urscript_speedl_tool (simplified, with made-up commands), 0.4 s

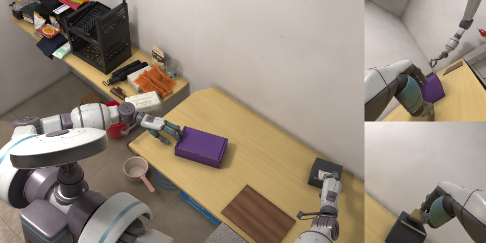R 653 1445 877, 31 62 72, 25 -79 57, 0, tips 21 48 153, 34 64 155, 9 67 154. L -2 1532 1144, 68 69 -24, -65 72 23, 60, tips 21 -18 153, 30 -98 154, 5 -98 154. Base. Camera 2486, 2 77 63, 100 -3 0

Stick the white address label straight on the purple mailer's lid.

right: speedl(in_tool([0.097, 0.071, -0.101, -0.01, 0.23, -0.19]), a=5)
right: rq_move(255)
right: set_thumb([0.000, 0.000, 0.000])
right: set_index([0.000, 0.000, 0.000])
right: set_middle([0.000, -0.003, 0.000])
left: speedl(in_tool([0.000, 0.000, 0.000, 0.00, 0.00, 0.00]), a=5)
left: rq_move(158)
left: set_thumb([0.000, 0.000, 0.000])
left: set_index([0.000, 0.000, 0.000])
left: set_middle([0.003, -0.001, -0.001])
set_base([0.000, 0.000, 0.000])
